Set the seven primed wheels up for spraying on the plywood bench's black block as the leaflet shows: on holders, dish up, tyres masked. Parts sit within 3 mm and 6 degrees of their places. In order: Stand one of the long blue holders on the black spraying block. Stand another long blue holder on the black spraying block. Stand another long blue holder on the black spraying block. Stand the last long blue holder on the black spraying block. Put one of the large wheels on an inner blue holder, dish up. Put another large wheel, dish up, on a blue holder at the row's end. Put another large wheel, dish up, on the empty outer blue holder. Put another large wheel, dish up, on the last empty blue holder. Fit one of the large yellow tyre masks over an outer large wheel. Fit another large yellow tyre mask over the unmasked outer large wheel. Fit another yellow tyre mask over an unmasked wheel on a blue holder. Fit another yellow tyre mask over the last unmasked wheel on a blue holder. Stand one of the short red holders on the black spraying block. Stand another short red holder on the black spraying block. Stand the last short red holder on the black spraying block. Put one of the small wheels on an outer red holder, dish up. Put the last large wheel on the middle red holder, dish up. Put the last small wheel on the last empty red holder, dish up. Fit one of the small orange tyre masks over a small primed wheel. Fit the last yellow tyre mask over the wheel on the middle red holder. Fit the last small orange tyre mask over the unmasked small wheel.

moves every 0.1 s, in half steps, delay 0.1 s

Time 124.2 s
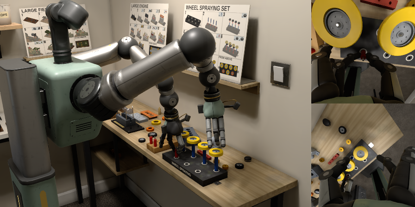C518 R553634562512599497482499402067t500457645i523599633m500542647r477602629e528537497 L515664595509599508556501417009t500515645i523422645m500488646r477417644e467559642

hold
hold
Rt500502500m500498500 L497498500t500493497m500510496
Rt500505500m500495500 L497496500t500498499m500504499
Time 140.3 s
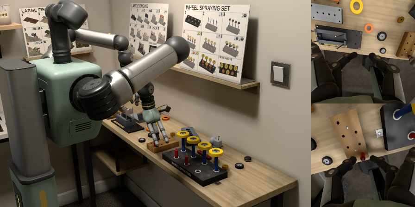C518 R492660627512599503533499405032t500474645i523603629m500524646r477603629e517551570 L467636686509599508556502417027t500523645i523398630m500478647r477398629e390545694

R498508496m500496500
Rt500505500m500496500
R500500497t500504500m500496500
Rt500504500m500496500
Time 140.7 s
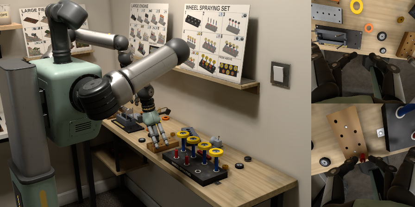C518 R492662627512599503533499405023t500479645i523603629m500520646r477603629e517553571 L467636686509599508556502417027t500523645i523398630m500478647r477398629e390545694

Rt500504500m500496500
Rt500504500m500496500
Rt500504500m500496500
Rt500504500m500496500
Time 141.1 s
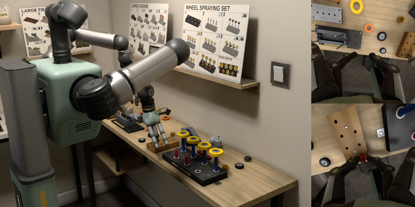C518 R492662627512599503533499405014t500483645i523603629m500515646r477603629e517553571 L467636686509599508556502417027t500523645i523398630m500478647r477398629e390545694

Rt500504500m500496500
Rt500501499m500498499
R500498497t500504498i500498502m500493497r500498501
Rt500507496i500495505m500487494r500495504
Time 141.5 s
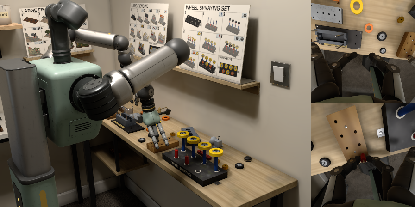C518 R492662627512599503533499405011t500485645i523603629m500514647r477602629e517553571 L467636686509599508556502417027t500523645i523398630m500478647r477398629e390545694

Rt500509496i500492506m500486494r500494505
Ri500493506r500494505
Rt500508497i500494505r500494505
R500496497i500493505r500493505 L500502493501498498500t500503500m500497500
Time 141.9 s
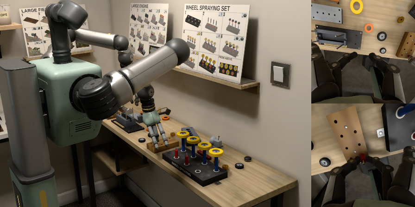C518 R492662627512599503533499405009t500486644i523596635m500512646r477596635e517553571 L467636686509599508556502417027t500523645i523398630m500478647r477398629e390545694

R500490497r500493505 L502510480502496494500t500506500m500494500
R500480497r500493504 L507522463507492490500t500510500m500491500
R500462497i500495503r500493504 L511534446512488486500t500512500m500489500
R501454496e496468488 L513544436514486483500t500512500m500489500
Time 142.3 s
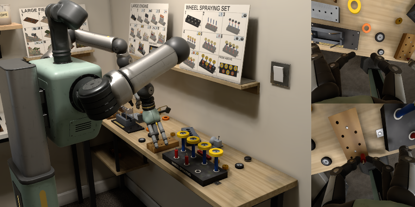C518 R492659627513599503533499406009t500486644i523589640m500512646r477588640e517552570 L468640681514598512560501420040t500529645i523398630m500472647r477398629e391546695

R504460491i500495503r500494503 L514548432515484482500
R513468475 L514550432515484482500e584502486
R531464449i500497501r500495503 L516560428518484481500
R547460426i500498501r500495502 L515566430518484481500
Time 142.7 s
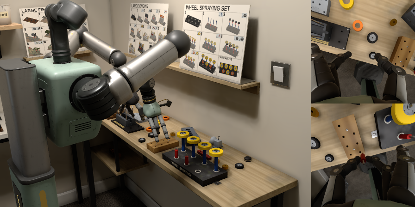C518 R494651623513599503533499406009t500486644i523584643m500512646r477582643e518546566 L471651667525594526569502428058t500539645i523398630m500463647r477398629e404547693

R558464411 L513568440516486484500
R560470405499500502500i500497501r500498500 L508564457512490489500
R559472407e531480394 L505552476507494493500
R555476412 L500534490503496495500
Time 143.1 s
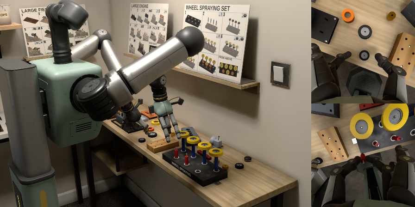C518 R507644604512599503533499406009t500486644i523581644m500512646r477577645e526541546 L474665656531587537575502434059t500539645i523398630m500463647r477398629e432553684

R552480416i500497501 L497516498
R553484415
R557488413
R559498407e505512393
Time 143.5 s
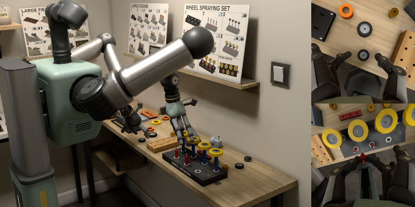C518 R519640586512599503533499406009t500486644i523578645m500512646r477578645e531539522 L474668656532587539576501435059t500539645i523398630m500463647r477398629e437557682

R557514408e501522398
R552530416e502534413
R537546441e506538446
R525554461 L497500500
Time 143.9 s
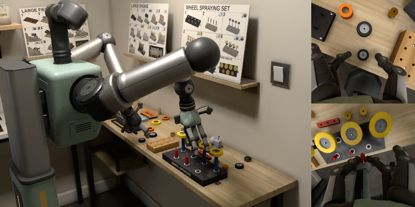C518 R531643570512599504533500406009t500486644i523578645m500512646r477578645e532544500 L474668656532587539576501435059t500539645i523398630m500463647r477398629e437557682

R511550481
R503536492
R497518498
R497502500
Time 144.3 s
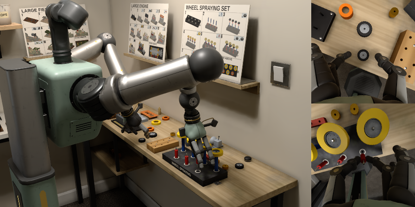C518 R535654564512599503533499406009t500486644i523578645m500512646r477578645e533551496 L474668656532587539576501435059t500539645i523398630m500463647r477398629e437557682

hold
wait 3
R496498502 L496500502
hold
L496500502
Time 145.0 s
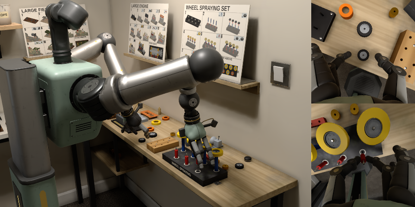C518 R535654564512599503533499406009t500486644i523578645m500512646r477578645e534551497 L474668656532587539576501435059t500539645i523398630m500463647r477398629e437557682

hold
hold
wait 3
R498504499
R500508497
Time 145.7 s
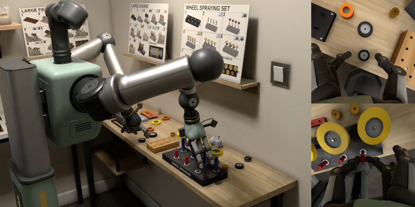C518 R534654564512599503533499406009t500486644i523578645m500512646r477578645e534551497 L474668656532587539576501435059t500539645i523398630m500463647r477398629e437558682

R500510497
R498510499 L498498499
R498510499
R498510499
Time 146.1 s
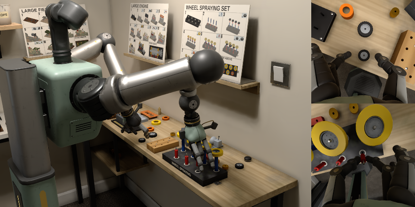C518 R535656564512599503533499406009t500486644i523578645m500512646r477578645e534552497 L474668656532587539576501435059t500539645i523398630m500463647r477398629e437558682

R497506500e504512501
hold
hold
hold
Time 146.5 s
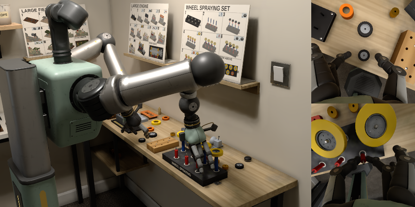C518 R535658564512599503533499406009t500486644i523578645m500512646r477578645e535554497 L474668656532587539576501435059t500539645i523398630m500463647r477398629e437558682

R497506500
R497516500
R499520502
R499516502
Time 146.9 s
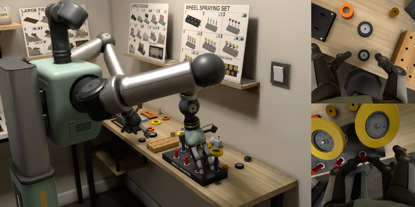C518 R535661564512599503533499406009t500486644i523578645m500512646r477578645e535555498 L474668656532587539576501435059t500539645i523398630m500463647r477398629e437558682

R496508502
hold
hold
hold
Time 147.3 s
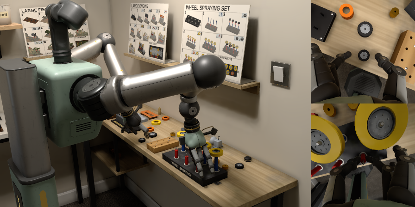C518 R534662565512599503533499405009t500486644i523578645m500512646r477578645e536556499 L474668656532587539576501435059t500539645i523398630m500463647r477398629e437558682

L500512497t500496500m500504500
L501526496t500493500m500507500
L500526497t500490500m500510500
L498520499t500488500m500511500
